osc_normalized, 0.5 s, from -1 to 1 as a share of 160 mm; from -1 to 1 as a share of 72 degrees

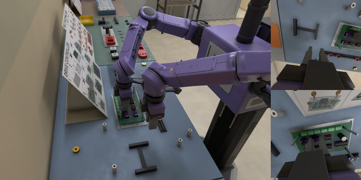R 525 -81 44, 0 0 -100, -10 -99 0, 24. L 480 119 132, 0 0 -100, -9 -100 0, 27. Base. Camera 707 562 696, -26 -72 -64, -95 32 3

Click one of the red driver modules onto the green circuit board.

[-0.228, 0.069, 0.261, 0.002, 0.000, 0.000, 0.43, 0.000, 0.000, 0.000, 0.000, 0.000, 0.000, 0.43, 0.000, 0.000, 0.000]
